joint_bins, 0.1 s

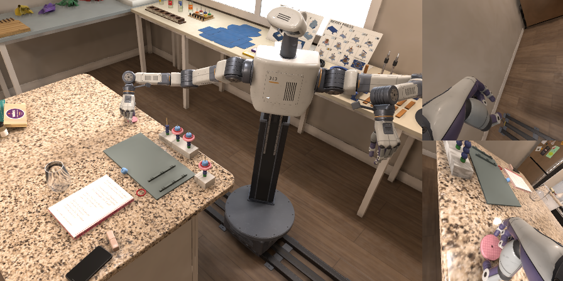R joints -43 47 77 60 88 -89 -81, 115 -757 5, 0 0 -100, 98 21 0, 37, tips 15 10 114, 15 81 115, 6 43 74, -10 40 65, -21 40 59. L joints 137 75 -118 121 -103 80 -120, 490 352 281, 0 0 -100, -97 -25 0, 14, tips 15 -26 125, 15 -67 125, 6 -43 74, -10 -40 66, -21 -39 60. Torso joints 763. Base. Camera 1521 -50 1072, -77 -15 -62, -21 98 3

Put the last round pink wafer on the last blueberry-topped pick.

128 128 128 128 128 128 128 46 128 128 128 128 128 128 128 128 127 128 128 128 128 128 128 128 128 128 128 128 128 128 37 128 128 128 128 128 128 128 128 128 128 128 128 128 128 128 128 128 128 128
